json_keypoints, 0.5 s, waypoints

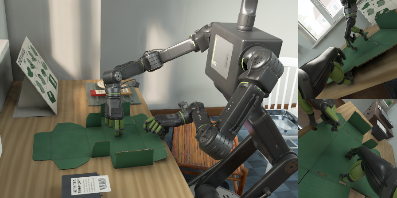R 506 -40 21, 0 -12 -99, -1 99 -12, 61, tips 15 7 124, 24 82 125, 6 84 125, -10 41 66, -22 39 59. L 373 32 20, 54 4 -84, -84 -5 -54, 28, tips 16 -17 107, 16 -77 108, 6 -44 74, -10 -40 66, -22 -39 60. Base. Camera 699 1161 739, -24 -87 -42, -97 23 7
{"right": {"points": [505.8, -26.0, 140.1, 506.4, -80.3, 25.8, 505.9, -0.4, 16.2], "thumb": [15.2, 7.4, 124.2], "index": [24.4, 82.0, 124.9], "middle": [6.1, 83.7, 124.6], "ring": [-9.9, 40.6, 66.1], "little": [-21.5, 39.2, 59.4]}, "left": {"points": [308.4, 27.2, 121.1, 352.6, 30.8, 6.9, 393.2, 33.3, 33.0], "thumb": [16.4, -17.1, 107.0], "index": [16.2, -77.2, 107.5], "middle": [6.1, -43.8, 74.3], "ring": [-9.7, -40.2, 66.2], "little": [-21.5, -39.3, 60.0]}, "base": [0.0, 0.0, 0.000]}

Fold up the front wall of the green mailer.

{"right": {"points": [505.3, -26.3, 125.4, 505.6, -88.5, 13.8, 505.4, -1.7, 0.0], "thumb": [15.3, 7.2, 123.9], "index": [22.2, 92.2, 126.0], "middle": [7.0, 88.8, 126.6], "ring": [-9.9, 40.6, 65.8], "little": [-21.0, 39.2, 59.1]}, "left": {"points": [326.5, 35.5, 138.3, 366.1, 37.2, 22.5, 407.9, 38.5, 47.0], "thumb": [16.2, -16.2, 105.2], "index": [16.2, -77.3, 107.6], "middle": [6.1, -43.9, 73.8], "ring": [-9.8, -40.2, 65.4], "little": [-20.9, -39.2, 59.2]}, "base": [0.1, 0.0, 0.000]}
